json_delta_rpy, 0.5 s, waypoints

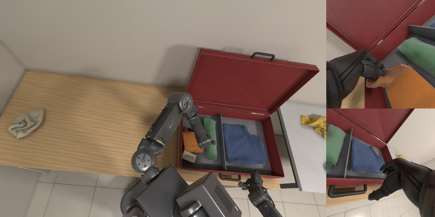R 484 -209 987, 10 2 -99, 98 16 11, 71, tips 13 -2 105, 18 81 105, 3 81 105, -11 81 102, -23 82 89. L 503 175 911, 10 10 -99, -71 -69 -14, 0, tips 13 -34 106, 18 -47 107, 1 -43 106, -11 -38 102, -23 -40 92. Base. Camera -13 129 1965, 38 26 -89, 74 -66 12

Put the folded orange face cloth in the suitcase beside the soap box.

{"right": {"position": {"x": 0.0, "y": -0.3, "z": 0.0}, "rotation": {"roll": -0.1, "pitch": 0.0, "yaw": 0.0}, "thumb": {"thumb_x": 0.1, "thumb_y": 0.0, "thumb_z": 0.0}, "index": {"index_x": 0.0, "index_y": 0.0, "index_z": -0.6}, "middle": {"middle_x": 0.0, "middle_y": 0.7, "middle_z": 0.0}, "ring": {"ring_x": 0.0, "ring_y": -0.7, "ring_z": 0.0}, "little": {"little_x": -0.1, "little_y": -0.1, "little_z": 0.0}}, "left": {"position": {"x": -40.0, "y": -38.7, "z": -36.5}, "rotation": {"roll": 1.5, "pitch": -1.3, "yaw": 0.4}, "thumb": {"thumb_x": 4.1, "thumb_y": -37.0, "thumb_z": -19.7}, "index": {"index_x": -2.9, "index_y": 22.8, "index_z": -10.7}, "middle": {"middle_x": 3.0, "middle_y": 10.8, "middle_z": -5.9}, "ring": {"ring_x": 0.0, "ring_y": -0.4, "ring_z": -0.1}}, "base": {"forward": 0.0, "left": -0.1, "turn_left": 0.0}}
